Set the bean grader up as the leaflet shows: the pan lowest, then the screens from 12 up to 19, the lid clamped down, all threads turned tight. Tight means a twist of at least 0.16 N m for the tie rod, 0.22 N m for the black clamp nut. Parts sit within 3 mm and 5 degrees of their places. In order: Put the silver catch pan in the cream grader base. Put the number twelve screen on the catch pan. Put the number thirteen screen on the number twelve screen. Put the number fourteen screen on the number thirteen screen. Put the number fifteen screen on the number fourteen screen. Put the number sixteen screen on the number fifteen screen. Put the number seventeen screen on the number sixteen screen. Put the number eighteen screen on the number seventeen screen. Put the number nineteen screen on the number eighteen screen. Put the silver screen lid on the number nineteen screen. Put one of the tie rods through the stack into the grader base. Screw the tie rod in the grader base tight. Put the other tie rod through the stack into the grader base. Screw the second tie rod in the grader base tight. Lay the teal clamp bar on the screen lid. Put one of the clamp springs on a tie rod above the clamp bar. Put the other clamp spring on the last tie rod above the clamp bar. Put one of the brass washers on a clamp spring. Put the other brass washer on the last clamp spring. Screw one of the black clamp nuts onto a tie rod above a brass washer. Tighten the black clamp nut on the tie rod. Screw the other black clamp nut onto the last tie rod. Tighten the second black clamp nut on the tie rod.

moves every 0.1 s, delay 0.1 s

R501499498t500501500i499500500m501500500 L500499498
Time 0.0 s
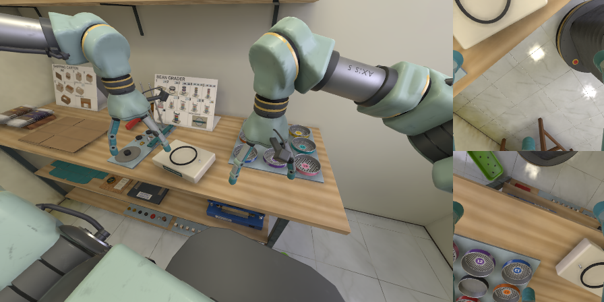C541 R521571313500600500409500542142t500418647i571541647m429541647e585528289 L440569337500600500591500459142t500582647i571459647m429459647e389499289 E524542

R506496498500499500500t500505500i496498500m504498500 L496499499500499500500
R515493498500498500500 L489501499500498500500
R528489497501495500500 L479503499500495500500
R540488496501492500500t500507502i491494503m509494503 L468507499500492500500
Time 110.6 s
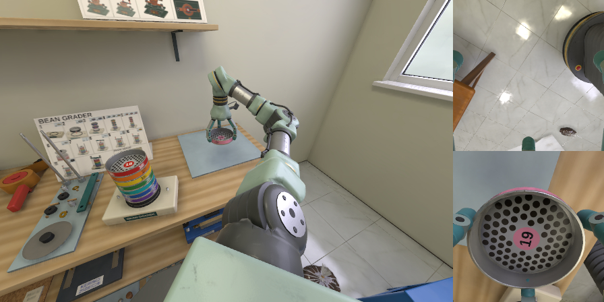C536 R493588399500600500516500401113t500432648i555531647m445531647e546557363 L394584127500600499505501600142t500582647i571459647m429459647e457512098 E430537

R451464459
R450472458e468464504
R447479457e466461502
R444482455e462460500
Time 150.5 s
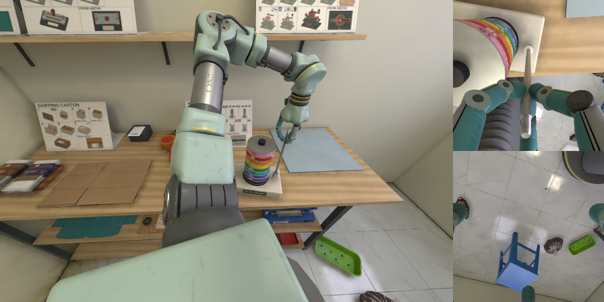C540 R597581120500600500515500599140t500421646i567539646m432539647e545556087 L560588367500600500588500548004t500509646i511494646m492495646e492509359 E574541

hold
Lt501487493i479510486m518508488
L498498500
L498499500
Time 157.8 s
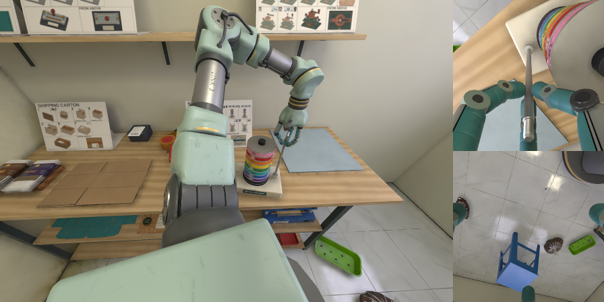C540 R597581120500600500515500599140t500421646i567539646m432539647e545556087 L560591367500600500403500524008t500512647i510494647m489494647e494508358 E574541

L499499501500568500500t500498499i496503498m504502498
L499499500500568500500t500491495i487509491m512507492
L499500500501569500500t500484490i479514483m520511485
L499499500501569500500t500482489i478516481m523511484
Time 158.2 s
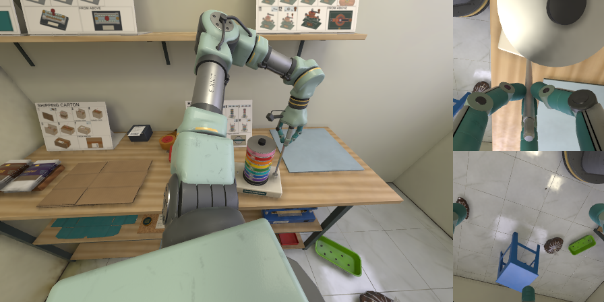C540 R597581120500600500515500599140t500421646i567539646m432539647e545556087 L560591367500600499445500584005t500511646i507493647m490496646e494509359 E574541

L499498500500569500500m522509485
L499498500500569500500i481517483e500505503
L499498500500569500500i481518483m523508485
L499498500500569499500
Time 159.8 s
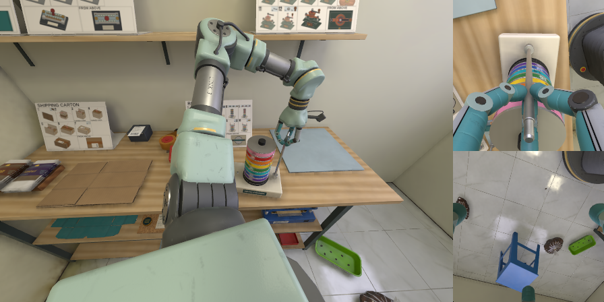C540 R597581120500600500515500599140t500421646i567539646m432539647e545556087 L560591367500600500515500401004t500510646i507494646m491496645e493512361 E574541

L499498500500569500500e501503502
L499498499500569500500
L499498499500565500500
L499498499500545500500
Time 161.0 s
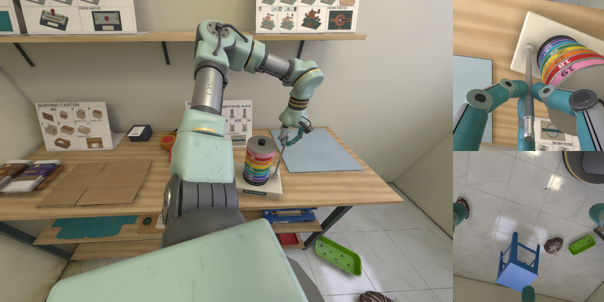C540 R597581120500600500515500599140t500421646i567539646m432539647e545556087 L560592367500600500427500431006t500512646i511496647m493493645e492512361 E574541

L499498499500446500500t500503500i501497500m496501500
L499499500500435500500m497501500e502501500
L498499500500432500500
L498499500500431500500i501499500
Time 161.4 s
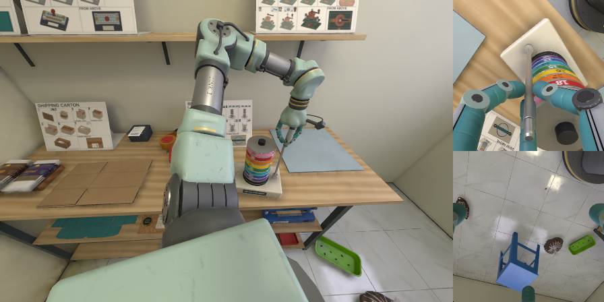C540 R597581120500600500515500599140t500421646i567539646m432539647e545556087 L560591367500600500482500402011t500515646i511494647m489493646e493512361 E574541

L498499500500431499500i502498500m499500500
L499499500500431499500t500501500m498499500
L499499500500431499500i502499500m498499501e502501501
L499498500500431500500m498499501
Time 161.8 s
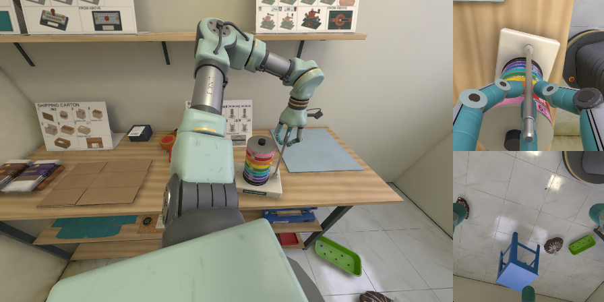C540 R598581120500600500515500599140t500421646i567539646m432539647e545556087 L560591367500600500571500430014t500515646i513492647m487493646e493512361 E574541

L499499500500431500500
L499499500500431500500
L498499500500432500500
L498499499500432500500t500501501e501500500
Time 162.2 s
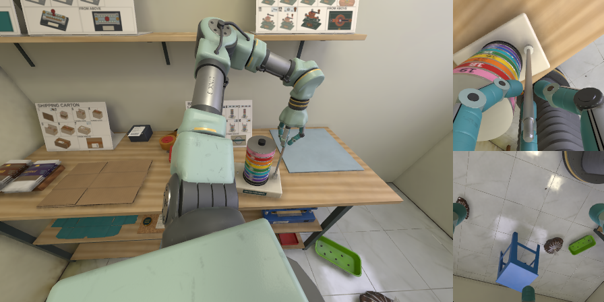C540 R597581120500600500515500599140t500421646i567539646m432539647e545556087 L560592367500600500600500509016t500516646i514492647m486492646e493511360 E574541

L499499499500431500500
L499499499500431499500
L499499500500431500500
L499499500500431500500
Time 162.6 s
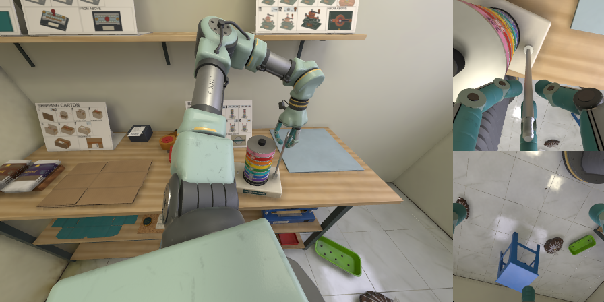C540 R597581120500600500515500599140t500421646i567539646m432539647e545556087 L560592367500600500567500575016t500517647i514492647m486492646e493511360 E574541

L499499500500431500500
L499499500500431500500e502499499
L498498500500431500500
L498498500500431500500
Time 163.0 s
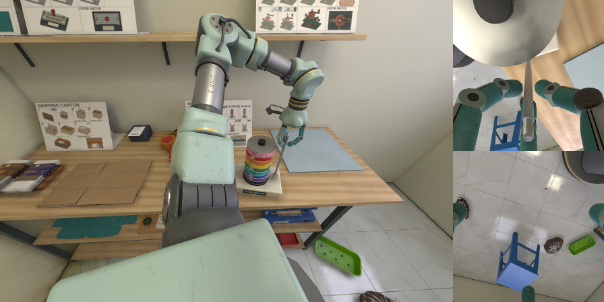C540 R597581120500600500515500599140t500421646i567539646m432539647e545556087 L560592367500600500486500599016t500517647i514492647m486492646e494510360 E574541

L499499500500431500500
L499499500500431500500
L499499500500431500500e503498499
L499499500500431500500
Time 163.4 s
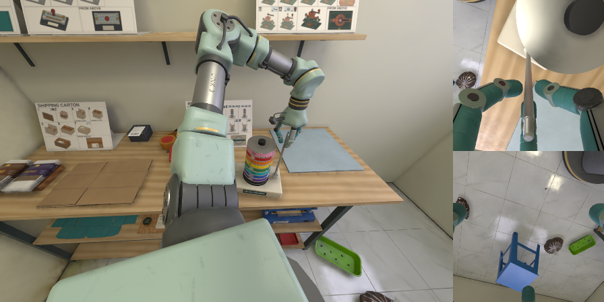C540 R597581120500600500515500599140t500421646i567539646m432539647e545556087 L560591367500600500416500554016t500517647i514492647m486492646e494508359 E574541

L499499500500435499500
L498499500500455500500
L498499500500478500500
hold
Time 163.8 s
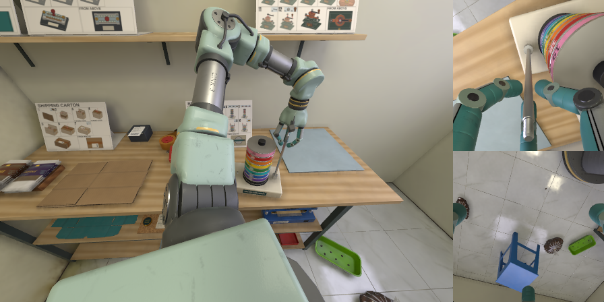C540 R597581120500600500515500599140t500421646i567539646m432539647e545556087 L560592367500600500401500486016t500517647i514492647m486492646e495508358 E574541

L499499500
hold
L499498500500502499500t500495500i496502500m503502500
L499499500500509499500t500494500i495503500m504502500
L498499500500520500500t500494500m504502500
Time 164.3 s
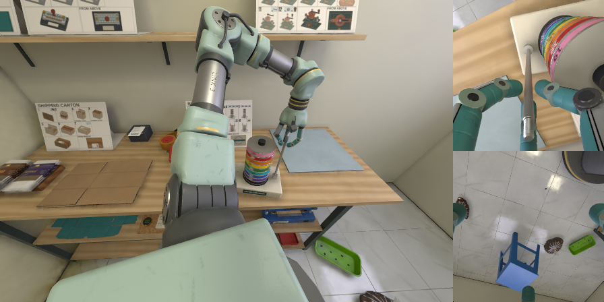C540 R597581120500600500515500599140t500421646i567539646m432539647e545556087 L560591367500600500401500484015t500516647i514492647m486493647e495507358 E574541

L498499500500538500500t500494500i495503500m505502500
L499499500500554500500t500499499i499501499m505502500
L499499500500564500500t500495497i494504496m505503497
L499500500500568500500t500488493i485510490m514507491e500506503
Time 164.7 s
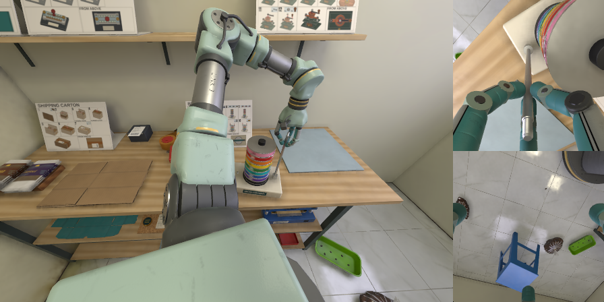C540 R597581120500600500515500599140t500421646i567539646m432539647e545556087 L560591367500600500406500535007t500511648i510493648m490495648e494508359 E574541

L499499499500569500500t500481489i477515483m522511483
L499499500500569500500t500480488i477516482m524511483
L499498500500569500500m523510483
L499498500500569500500i479517483
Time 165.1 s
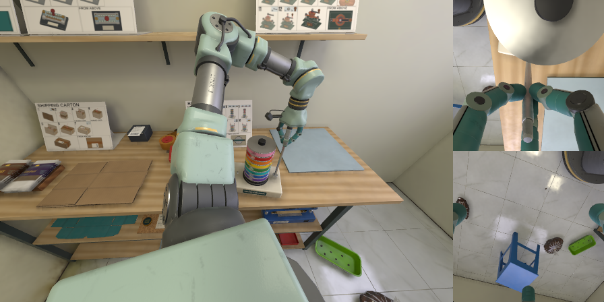C540 R597581120500600500515500599140t500421646i567539646m432539647e545556087 L560592367500600500456500590004t500509646i507493646m491497646e494509359 E574541

L499498499500569500500t500482489i479518482m524509483
L499498499500569499500i480519483m525507484
L499498499500569499500e499505503
L499498499500569499500i481520483m525506484
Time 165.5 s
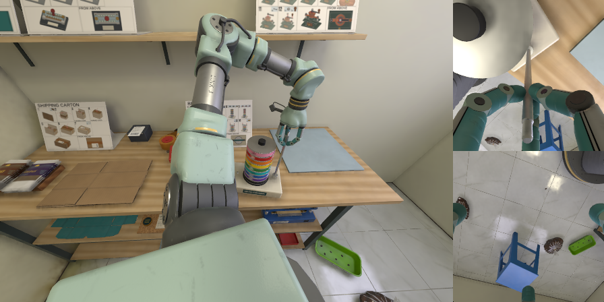C540 R597581120500600500515500599140t500421646i567539646m432539647e545556087 L560592367500600500549500587004t500509646i507492646m490498646e493511360 E574541

L498498499501569500500
L498498499501569500500i482521483m526505484
L498498500500569500500
L498498500500569500500
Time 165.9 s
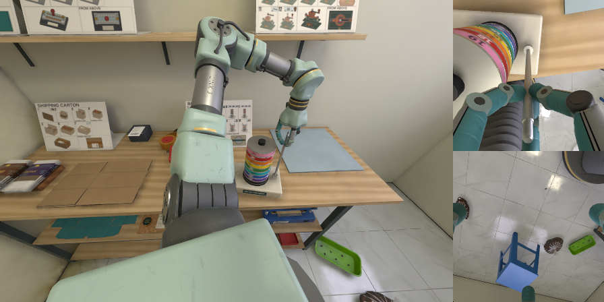C540 R597581120500600500515500599140t500421646i567539646m432539647e545556087 L560592367500600500598500519004t500509646i507493646m490498646e493511360 E574541

L498498500500568500500i482522482m526504483e501504502
L498498500500569500500
L499498500500569500500
L499498500500569500500m527503483
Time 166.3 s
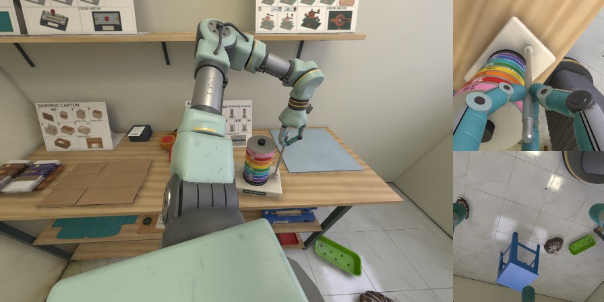C540 R597581120500600500515500599140t500421646i567539646m432539647e544556087 L560592367500600500584500446003t500509646i507493646m491498646e492512361 E574541

L499498500500569500500
L499498500500569500500
L499498501500569500500t499482489i482522482
L499498501500568500500e501503501
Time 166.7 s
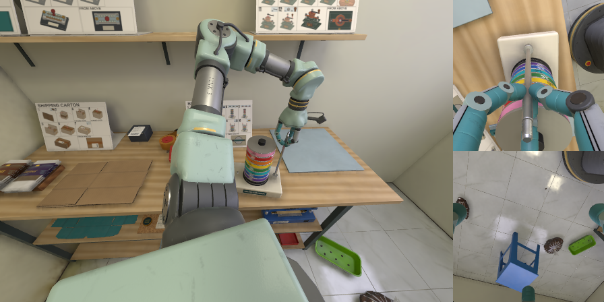C540 R597581120500600500515500599140t500421646i567539646m432539647e545556087 L560592367500600500503500400003t500509646i509494646m491496646e493512361 E574541

L499498500500568500500
L500498500500565500500t499482489i479519482m524506484
L500498499500545500500i477517482m521508485
L500498499500523500500i475515481m514512488
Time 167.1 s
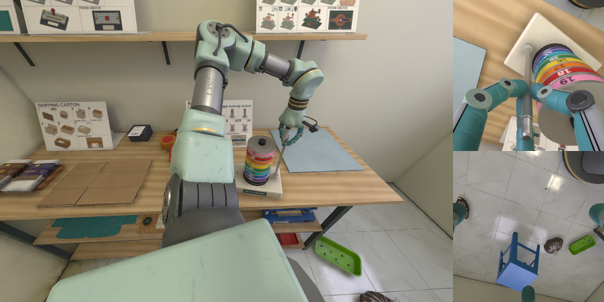C540 R598580120500600500515500599140t500421646i567539646m432539647e545556087 L560592367500600500435500424005t500509646i512498646m498490644e493513361 E574541

Li477502487m503516494
Lt500482489
hold
L499499500500500500500
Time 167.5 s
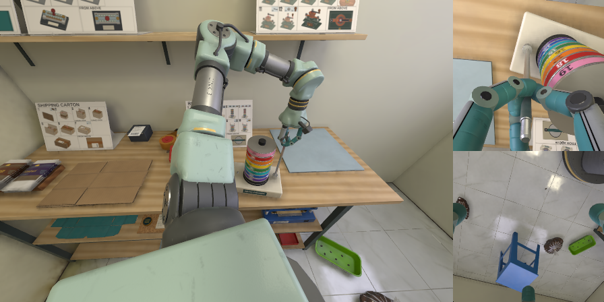C540 R598581120500600500515500599140t500421646i567539646m432539647e545556087 L560592367499600500421499439006t500509646i509507643m510491638e493513361 E574541

hold
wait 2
L500498499500491499500t500482489i478503486m503514494
L501497499500480499500t500486492i481501490m500512497
L502497499500461499500t500497497i493494497m490506503
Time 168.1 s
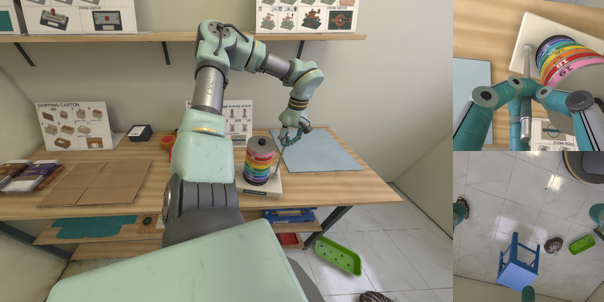C540 R598581120500600500515500599140t500421646i567539646m432539647e545556087 L560592367499600500427499432007t500509646i509507643m510491637e493512361 E574541

L502497499501445499500t500507500i504488502m480500508
L501498499501434499500t500508501i507486504m477498509
L499499499500431500500t500507501m477497508
L497500499499430500500i504493502m482499505e500501501
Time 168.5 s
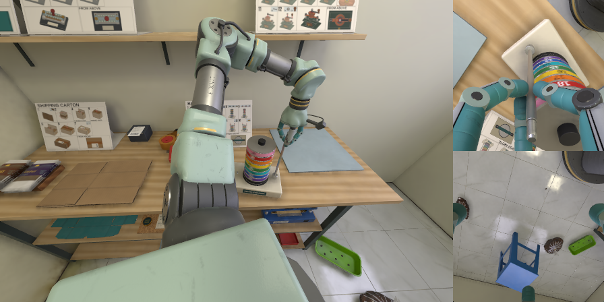C540 R597581120500600500515500599140t500421646i567539646m432539647e544556088 L561591367500600500492500400015t500516647i515495646m490489646e493511360 E574541

L497499499500430500500t500501500i500496500m489502502
L498499500500431500500i499498500m499502500
L498499500500431500500t500499500m504502499
L499499500500431500500t500499500
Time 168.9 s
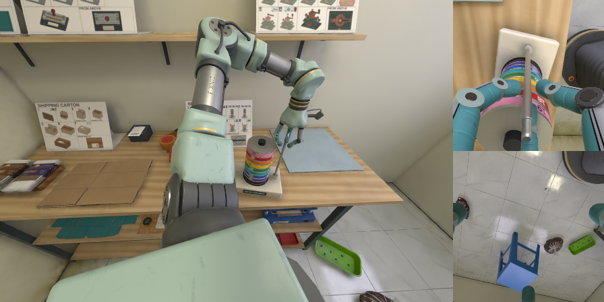C540 R597581120500600500515500599140t500421646i567539646m432539647e545556087 L561592367500600500563500422021t500518647i515491647m481491648e494511360 E574541

L499499499500431500500t500499500i499501500e501500499
L499499500500431500500
L499499500500431500500
L499498500500430500500
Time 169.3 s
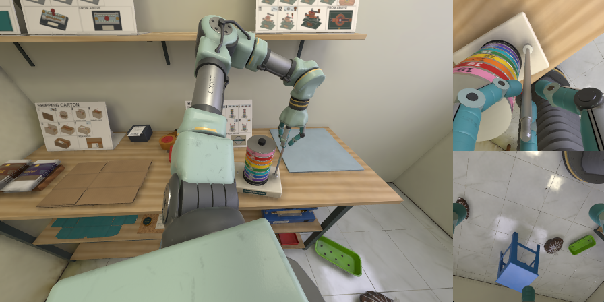C540 R597581120500600500515500599140t500421646i567539646m432539647e545556087 L560591367500600500600500498018t500517647i514492647m485491647e493511360 E574541

L499499500501430500500
L498499500500431500500e502498499
L498499499500431500500
L499499500500431500500
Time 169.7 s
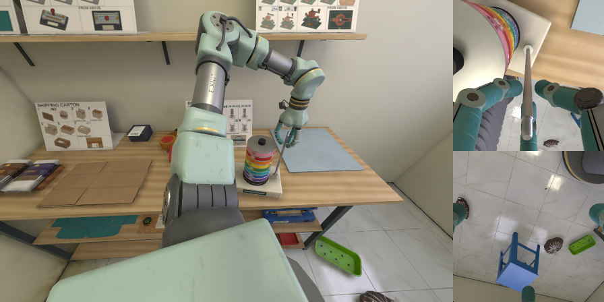C540 R597581120500600500515500599140t500421646i567539646m432539647e545556087 L560591367500600500558500582017t500517647i514492647m485492647e494509359 E574541

L499499500500431500500e504498499
L499499500500431500500
L498499500500431500500
L498499500500431500500
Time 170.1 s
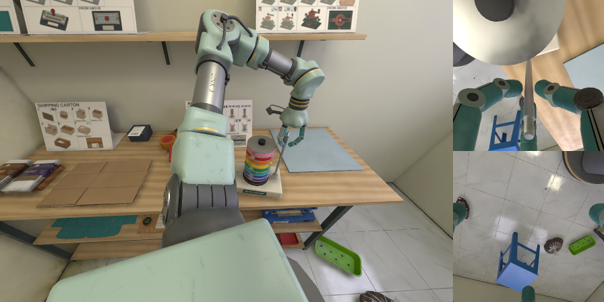C540 R597581120500600500515500599140t500421646i567539646m432539647e545556087 L560592367500600500485500599017t500517647i514492647m485491647e494509359 E574541

L499499500500431500500
L499498500500431500500
L499498500500430500500e504496497
L499499500500430500500
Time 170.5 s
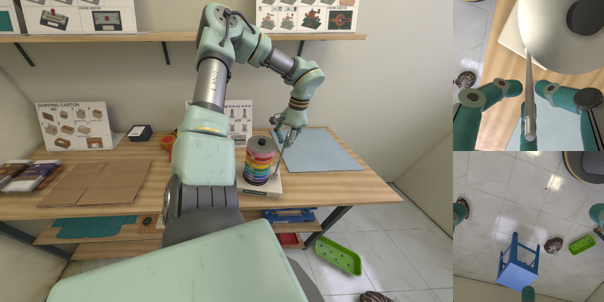C540 R597581120500600500515500599140t500421646i567539646m432539647e545556087 L560591367500600500410500543017t500517647i514492647m485492647e496506357 E574541

L499499500500435500500
L499499500500455500500
hold
L499499500500494499500
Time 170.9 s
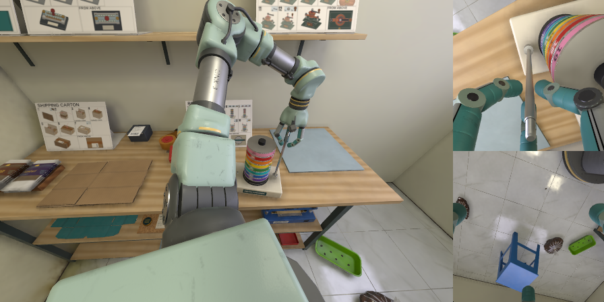C540 R597581120500600500515500599140t500421646i567539646m432539647e545556087 L561591367500600500401500483017t500517647i514492647m485492647e497504356 E574541

hold
L498499500
L498499500500502500500t500496500i496502500m505502500
L498499500500509500500t500495500m505503500
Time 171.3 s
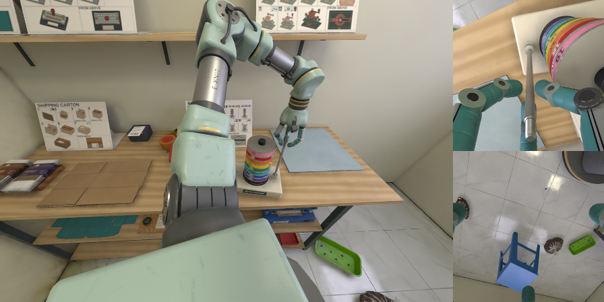C540 R597581120500600500515500599140t500421646i567539646m432539647e545556087 L560591367500600500402500483017t500517647i514492647m485492647e496504356 E574541

L499499500500519500500t500495500i495502500m505503500
L499499500500538500500t500495500i495503500m505503500
L499499500500554500500t500499500i495503500m502501499
L499499500500565500500i495503500
